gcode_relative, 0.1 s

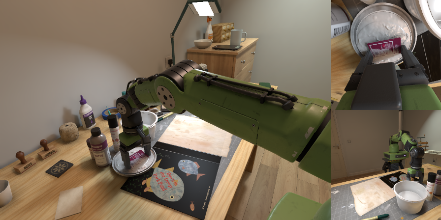R 559 -139 26, 1 0 -100, -19 -98 0, 83. Camera 155 232 499, 52 -72 -46, -83 -56 -6

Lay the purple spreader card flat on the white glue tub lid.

G91 G1 X0.1 Y0.1 Z-3.2 A0.0 B0.0 C0.0 S81.0
